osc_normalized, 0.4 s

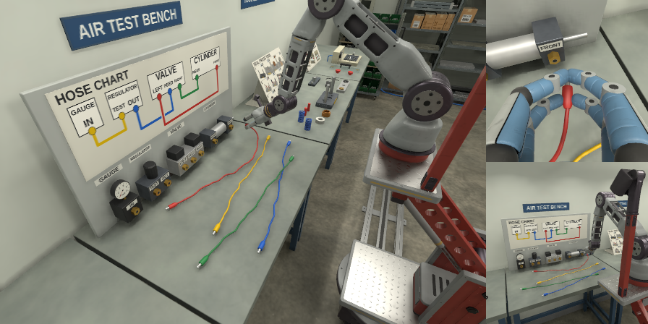R 831 -48 957, 75 -19 -63, -25 -97 -2, 0, tips 18 -3 145, 18 6 146, -18 13 145, -18 -12 145. Camera 334 946 1556, 37 -71 -60, -88 -47 0

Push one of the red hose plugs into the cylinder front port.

[0.073, 0.031, -0.105, -0.024, -0.058, 0.338, 1.00, 0.000, 0.000, 0.000, 0.000, 0.000, 0.000, 0.000, 0.000, 0.000, 0.000, 0.000, 0.000]
